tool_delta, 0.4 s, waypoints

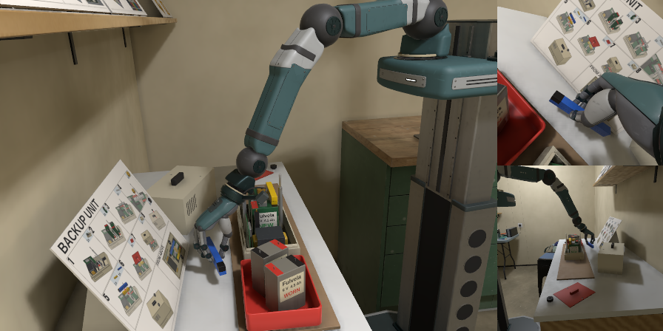R -105 526 822, 3 99 -13, -95 -1 -31, 10, tips 15 33 124, 21 58 126, 4 59 126. Camera 587, -2 35 94, 100 5 0

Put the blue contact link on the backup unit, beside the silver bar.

R461431355502500511490t503522491i499484494m501493497
